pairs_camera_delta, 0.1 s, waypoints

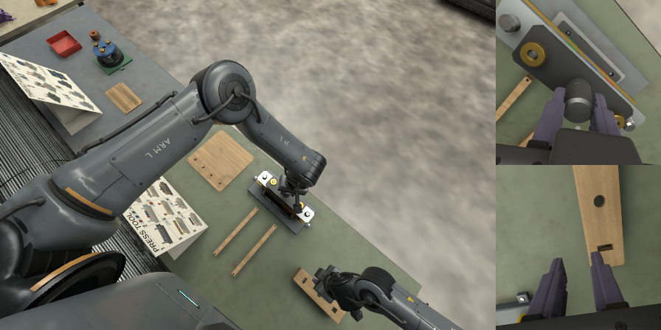R 258 405 711, 0 36 93, -69 68 -26, 29. L 156 104 775, 0 36 93, 98 18 -7, 31. Base. Camera 940, 0 -36 -93

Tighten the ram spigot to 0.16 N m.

R: position x=+0 y=+0 z=+0 rotation rx=-0.2 ry=+0.5 rz=-0.1 | L: position x=+0 y=+0 z=-1 rotation rx=+0.0 ry=+2.0 rz=+5.1 grip=-31 | base forward=+0 left=+0 turn_left=+0.0
